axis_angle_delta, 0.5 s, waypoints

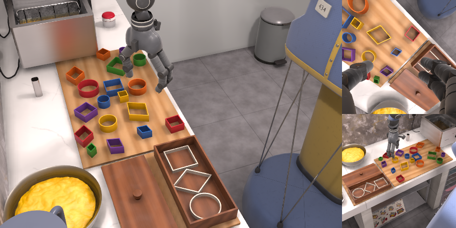R 750 -128 244, -2 0 -100, -51 86 1, 93, tips 0 -64 177, 15 52 178, -15 52 178. Base. Camera 1139 752 958, -35 -66 -67, -88 47 0

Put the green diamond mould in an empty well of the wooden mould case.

position: 6.1 -0.1 -4.5; rotation: 0.01 0.01 1.00 21.9; gripper: 5.5; thumb: 0.0 2.0 0.0; index: 0.0 -2.2 0.0; middle: 0.0 -2.2 0.0
base: 0.0 0.0 0.0
